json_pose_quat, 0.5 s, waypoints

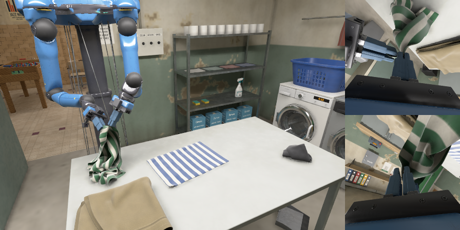R 496 -36 1072, 93 19 -33, -36 69 -63, 10. L 507 13 1090, 14 -58 -80, 78 57 -28, 2. Base. Camera 1386 -47 1476, -85 35 -39, 39 92 -3
{"right": {"position": [0.496, -0.036, 1.072], "rotation": [0.561, -0.366, 0.727, -0.150], "gripper": 0.010}, "left": {"position": [0.507, 0.013, 1.090], "rotation": [0.194, 0.393, 0.864, -0.248], "gripper": 0.002}, "base": [0.000, 0.000, 0.000]}

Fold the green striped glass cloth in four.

{"right": {"position": [0.492, -0.031, 1.068], "gripper": 0.000}, "left": {"gripper": 0.000}}
